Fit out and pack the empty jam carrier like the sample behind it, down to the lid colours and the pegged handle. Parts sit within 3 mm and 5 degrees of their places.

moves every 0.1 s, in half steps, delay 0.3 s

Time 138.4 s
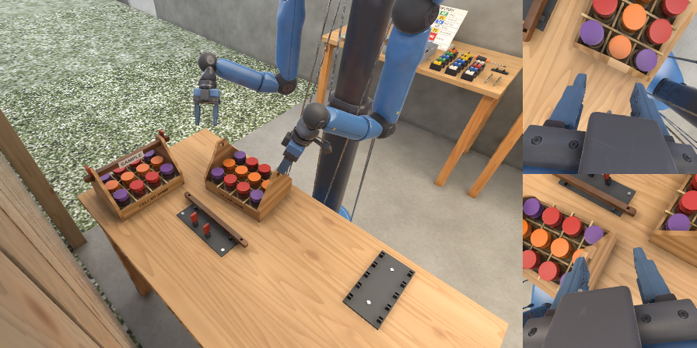C543 R443667499497577436400500505057e520647548 L516670446468594514540500592057e598647474

hold
hold
hold
B503497500
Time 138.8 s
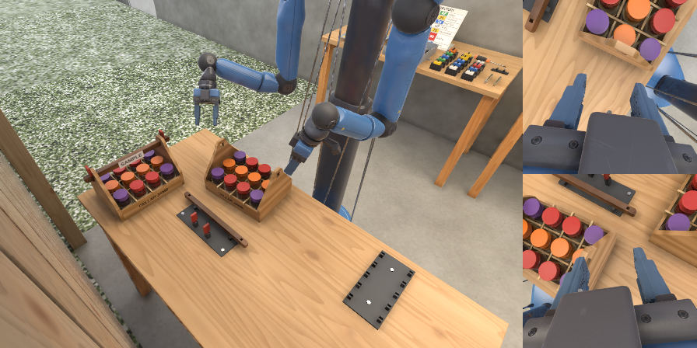C543 R443667499497577436400500505057e520647548 L520668443468594514539500592057e599647475

B509491500
B517483500
B521479499
B519481499
B511489500
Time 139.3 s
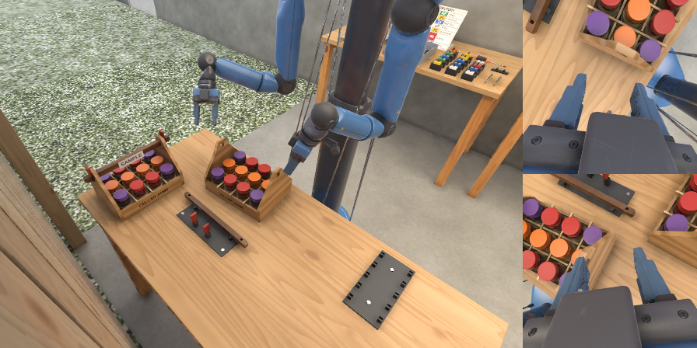C543 R442666499496577436400500505057e518647548 L519668443468594513539500592057e597647475

hold
hold
hold
hold
